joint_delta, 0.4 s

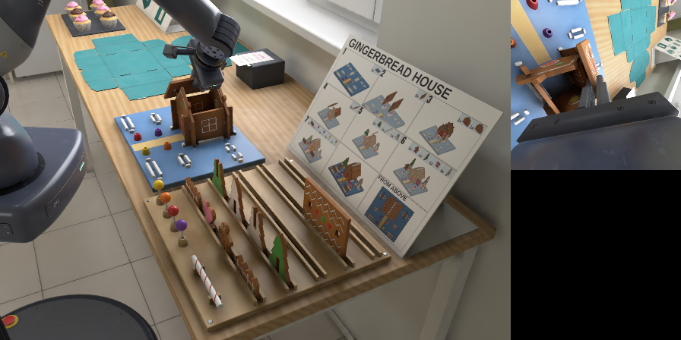R joints -34 47 90 57 58 -36, 357 386 131, -37 60 -71, -37 61 71, 7. Torso joints 521. Base. Camera 578 -691 620, -6 82 -57, 100 8 1

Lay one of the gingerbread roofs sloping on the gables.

R509512499502499485500
